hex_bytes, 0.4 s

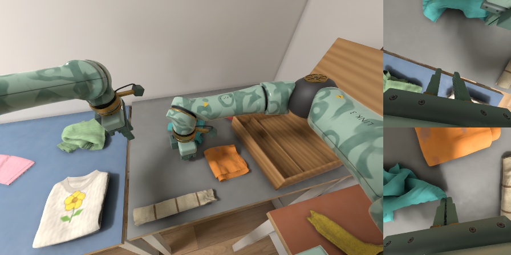R -23 466 309, -1 100 3, 26 3 -97, 2. L -202 365 334, 9 98 17, 33 13 -93, 26. Base. Head -14 46. Camera 503, 0 72 70, 100 0 0

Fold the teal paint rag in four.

8018587F27F5819773FFF8AA7A18797CF7F18AEC2B800800800800800
